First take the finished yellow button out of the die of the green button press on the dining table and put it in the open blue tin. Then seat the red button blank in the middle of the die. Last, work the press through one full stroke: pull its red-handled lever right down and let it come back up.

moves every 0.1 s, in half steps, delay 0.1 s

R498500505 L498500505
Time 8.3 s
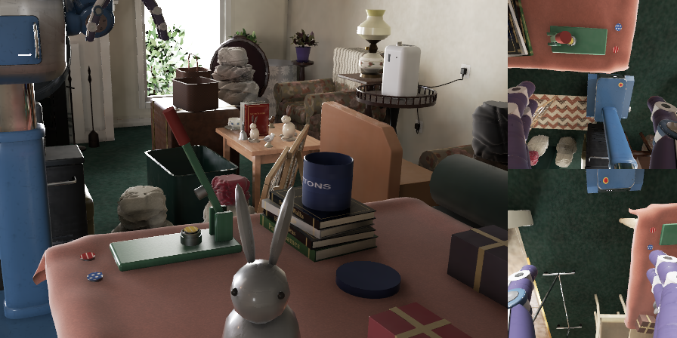C517 R333516522500600500592500539126t500425646i512574647m488574647e299447602 L436525566500600500408500461126t500575645i512426647m488426647e404447644

hold
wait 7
L496502502t500499500i500501500m500501500
L495518494501508497500t500488500i500512500m500512500
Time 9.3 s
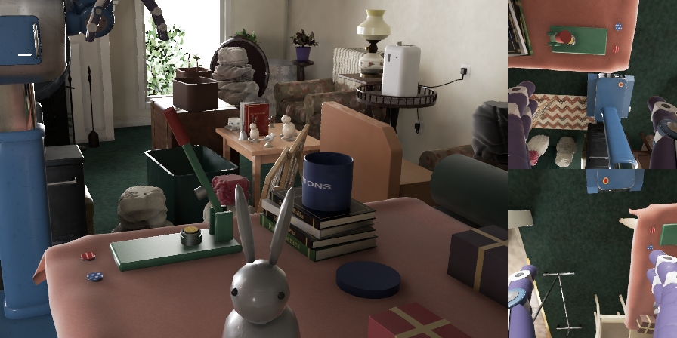C517 R333516522500600500592500539126t500425646i512574647m488574647e299447602 L436525566500600500408500461126t500575645i512426647m488426647e404447644

L494538483503516496500i500512500m500512500
L494556474504522496500t500489500i500511500m500511500
L494564470506526495500t500493500i500511500m500511500
L494562470505528493500t500494500i500511500m500511500
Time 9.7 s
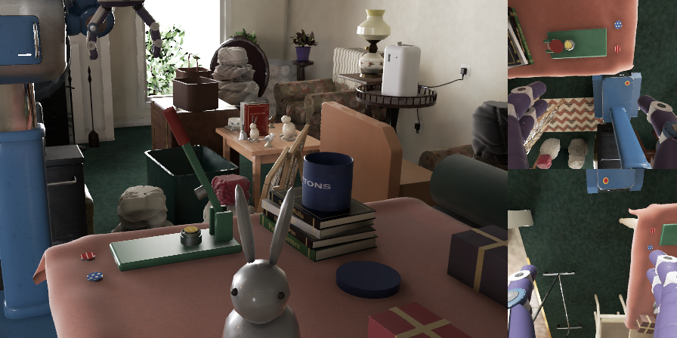C517 R333516522500600500592500539126t500425646i512574647m488574647e299447602 L435537560504600504403504476103t500561646i512441647m488441647e402452635

L495558473505530493500t500495500i500511500m500511500
L497552477505528493500t500494500i500511500m500511500
L498552479505528493500t500493499i500511495m500511495
L500548482505528493500t500492499i500511491m500511491
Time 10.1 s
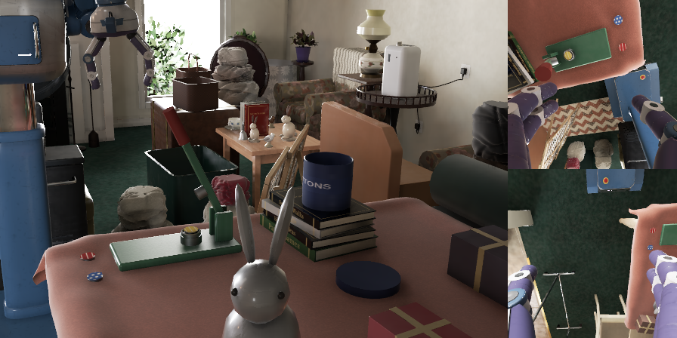C517 R333516522500600500592500539126t500425646i512574647m488574647e299447602 L435548554509599507401510495085t500555646i512453647m488453647e401457627

L501548484506530495500t500491500i500513485m500513485
L502544486504528496500t500491496i500511488m500511488
L504546489505528493500t500491493i500511493m500511493
L507546492505530493500t500491489i500510497m500510497
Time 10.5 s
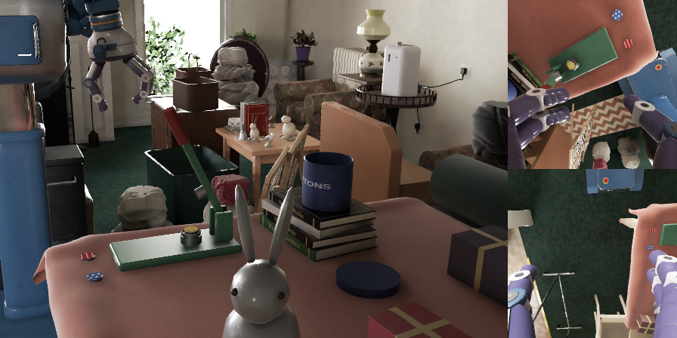C517 R333516522500600500592500539126t500425646i512574647m488574647e299447602 L437560550517598510403514520054t500542642i512470631m488470631e400465618

L506546495505530493500t500488487i500506499m500506499
L508546498505528493500t500490491i500504500m500504500
L509546500506528495500t500492495i500502500m500502500
L512548501506530495500t500494499
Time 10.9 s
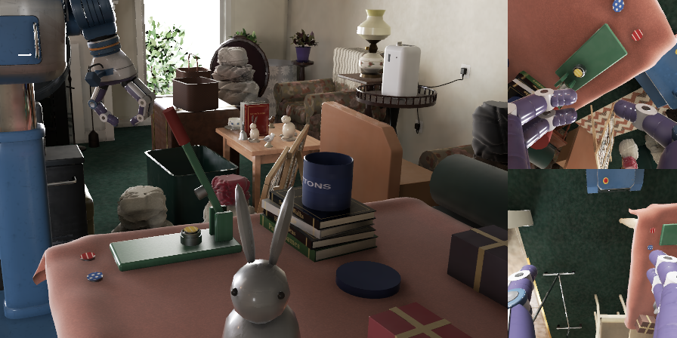C517 R333516522500600500592500539126t500425646i512574647m488574647e299447602 L439569548523597510409517539036t500530630i512477631m488477631e400469614

L513552504505530493500t500495500
L515554508505528493500t500496500
L515552508506528495500
L518554509506530495500
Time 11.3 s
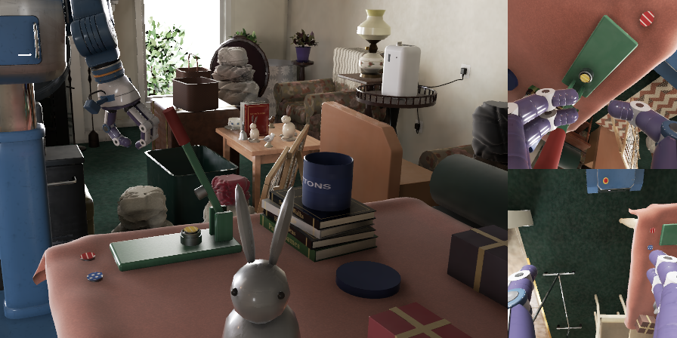C517 R333516522500600500592500539126t500425646i512574647m488574647e299447602 L443583549530595510423518561030t500524630i512478631m488478631e402477609

L520556513504528494500t500499500
L523560515504528494500
L523560515505530493500
L526560516505530493500
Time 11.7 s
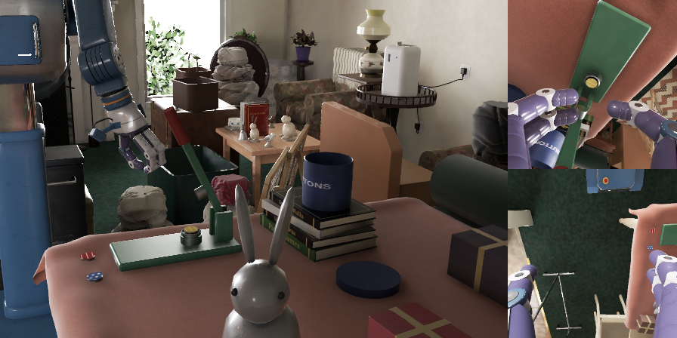C517 R333516522500600500592500539126t500425646i512574647m488574647e299447602 L448594550535594507437518575029t500524630i512478631m488478631e405481607

L529562517505528493500
L531562518505528493500
L533564521505528493500
L536564522505528493500
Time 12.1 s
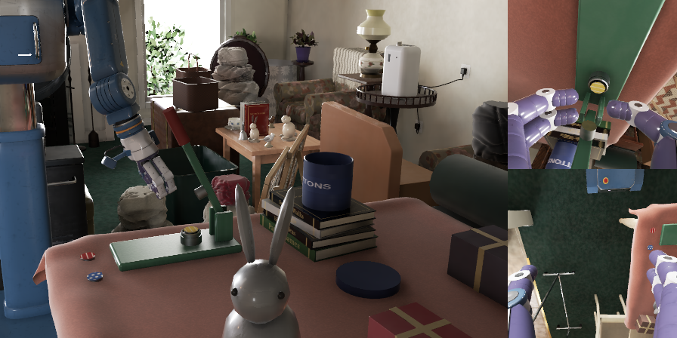C517 R333516522500600500592500539126t500425646i512574647m488574647e299447602 L456611554541591503458516589029t500524630i512478631m488478631e412492603

L538562521505528493500
L531548518504522496500
L521536516503516496500
L510516511
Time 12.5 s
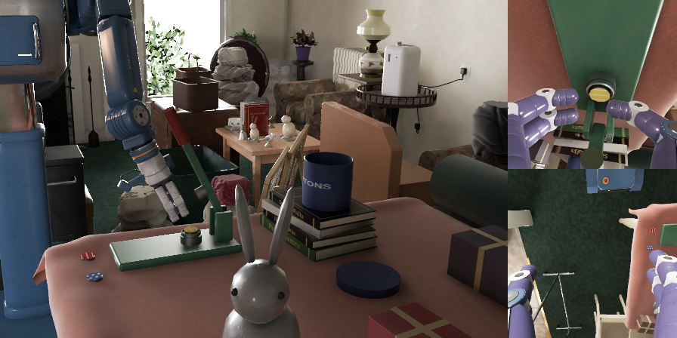C517 R333516522500600500592500539126t500425646i512574647m488574647e299447602 L463621556543590499473513595029t500524630i512478631m488478631e418499603

L502502508
hold
L499496507501500497500
hold
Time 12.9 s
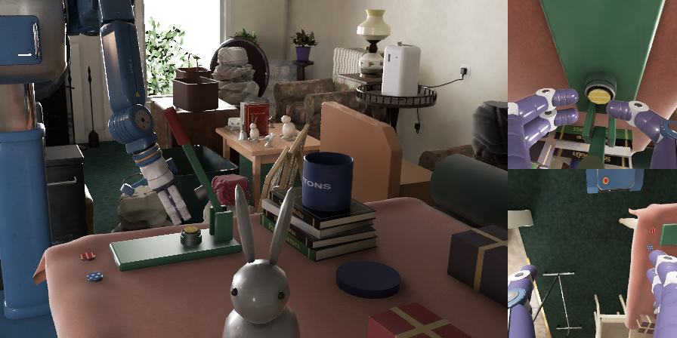C517 R333516522500600500592500539126t500425646i512574647m488574647e299447602 L463623557544590499475513596029t500524630i512478631m488478631e419501603

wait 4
L498496505
hold
L499496507
hold
hold
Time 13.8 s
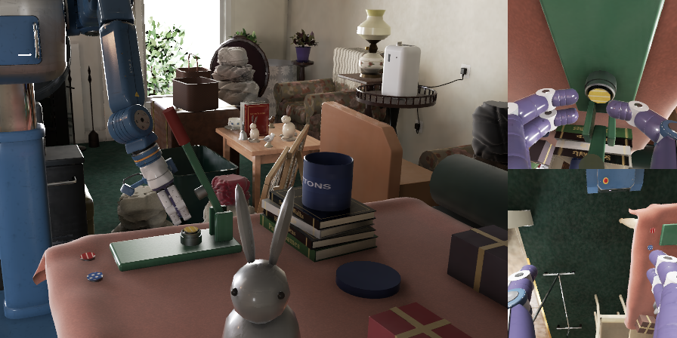C517 R333516522500600500592500539126t500425646i512574647m488574647e299447602 L463623557544590499475513596029t500524630i512478631m488478631e419501603

L512502514
L524508521
L525514523497500499500
L520516521
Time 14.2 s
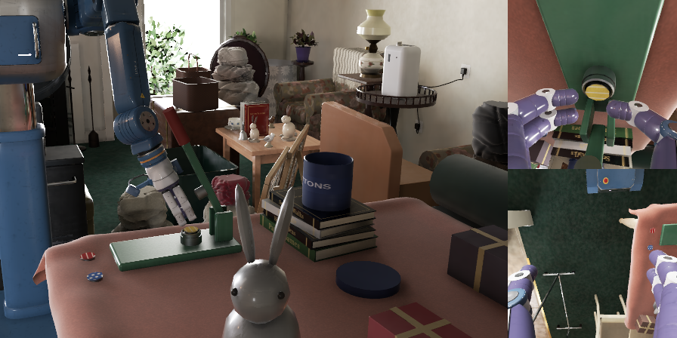C517 R333516522500600500592500539126t500425646i512574647m488574647e299447602 L467625559544590498475514596029t500524630i512478631m488478631e423502604

L513516516
L506514513
L501512511
L498510510
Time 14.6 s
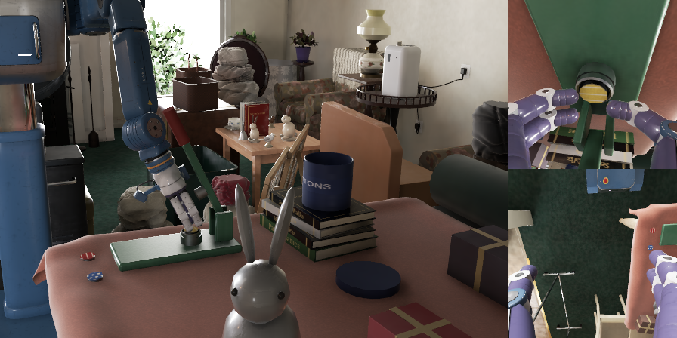C517 R333516522500600500592500539126t500425646i512574647m488574647e299447602 L469628560544590498475514596029t500524630i512478631m488478631e424505604

hold
hold
Lt500495500i500505500m500505500
hold
L497498508499500498500i500505500m500505500
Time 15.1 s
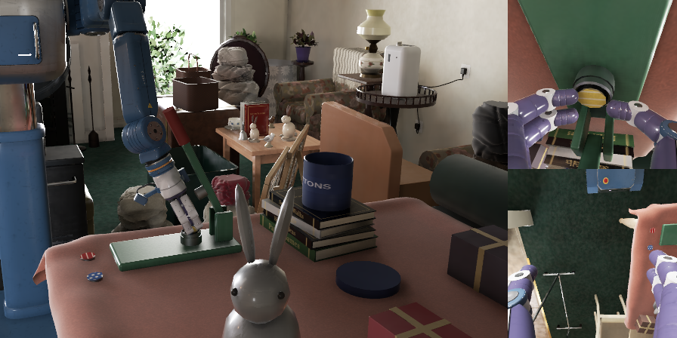C517 R333516522500600500592500539126t500425646i512574647m488574647e299447602 L469629560544590498475514596024t500521630i512480631m488480631e425506604

Lt500501499i500501499m500500499
L500498509t500499498i500503498m500501499
Lt500497498i500504498m500502499
Lt500496498
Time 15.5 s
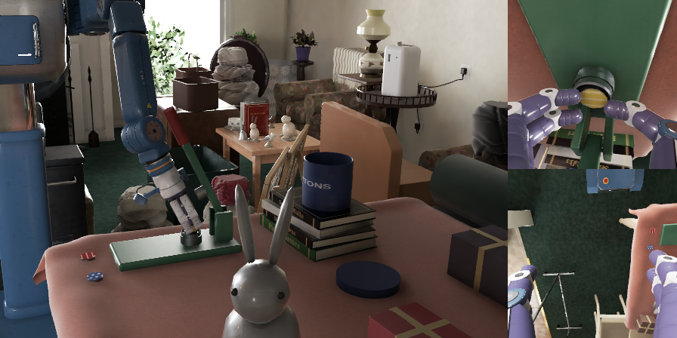C517 R333516522500600500592500539126t500425646i512574647m488574647e299447602 L469629560544590498475514596023t500521629i512480631m488482630e425506604

L497500508t500495498i500505498m500503499
L497502508
hold
Li500506498
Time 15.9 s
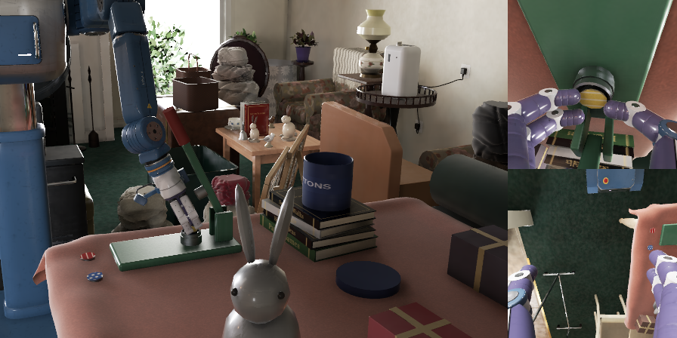C517 R333516522500600500592500539126t500425646i512574647m488574647e299447602 L469630560544590498475514596021t500520629i512480631m488485629e424506604

hold
hold
L500494509
L500488509t500497499
L499482507
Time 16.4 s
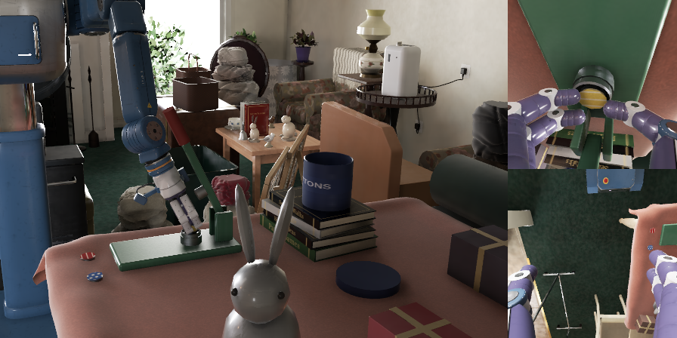C517 R333516522500600500592500539126t500425646i512574647m488574647e299447602 L469629560544590498475514596020t500520629i512480631m488485629e425506604

L496476509
L484476517501502497500
L471478530504504498500i500505498
L462478557508510498500m500499501
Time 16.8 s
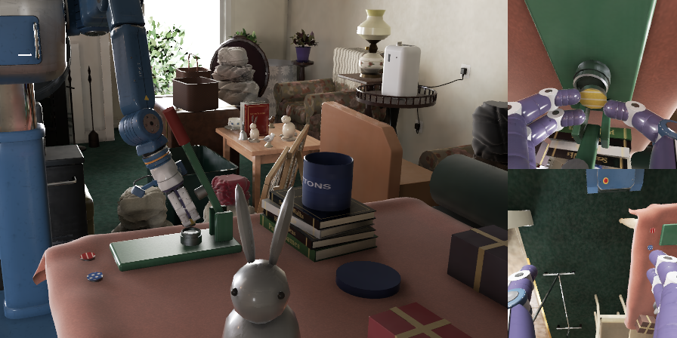C517 R333516522500600500592500539126t500425646i512574647m488574647e299447602 L467625562544590498476514596020t500520629i512480631m488485629e424502604

L459474583511514499500
L473464598513516498500
L494452599513518498500
L525442590512516496500
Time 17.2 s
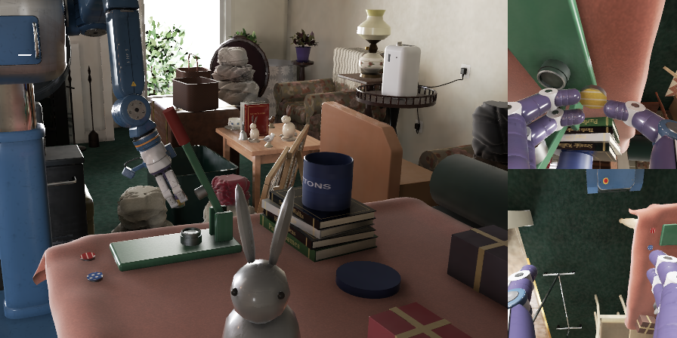C517 R333516522500600500592500539126t500425646i512574647m488574647e299447602 L461618578545589500487506599021t500520629i512480631m488485630e421491607

L553436574508514494500
L572436554504510491500i500506498m500501500
L581438536502504490500
L589438525500502491500
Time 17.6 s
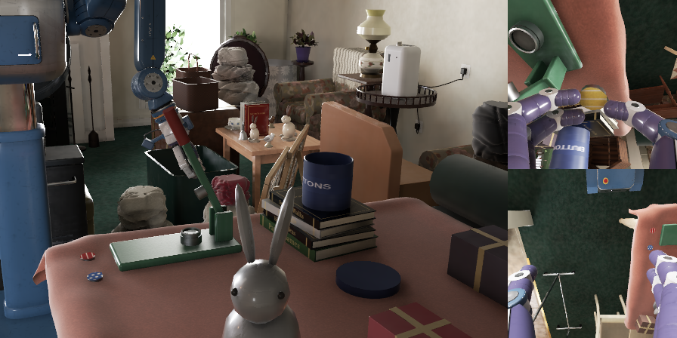C517 R333516522500600500592500539126t500425646i512574647m488574647e299447602 L472604590548588498498503600021t500520629i512480631m488485630e435478624

L593440516497500490500
L598446509496496488500
L597454503496496488500
L598460495495494489500
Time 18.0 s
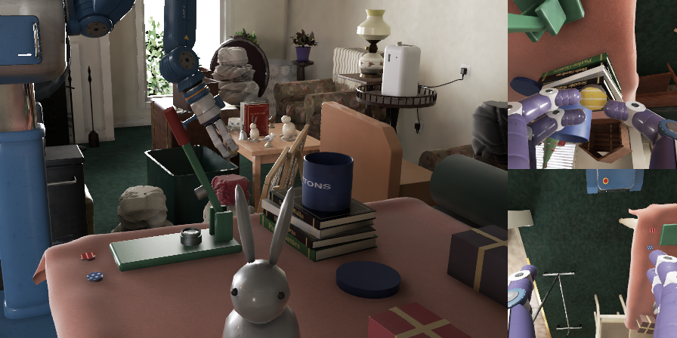C517 R333516523500600500592500539126t500425646i512574647m488574647e299447602 L495591590554584495498507600020t500520629i512480631m488486630e451477645

L601464492492494488500
L600470490492494488500
L601474487493492490500
L601480483493492490500
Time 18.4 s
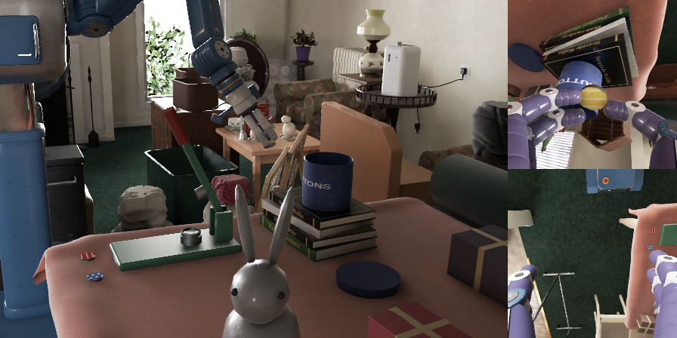C517 R333516522500600500592500539126t500425646i512574647m488574647e299447602 L515586586559580493495513599020t500520629i512480631m488486630e455480648

L600484481492494488500
L591488481493494490500
L583490483494494492500
L561492487494496492500
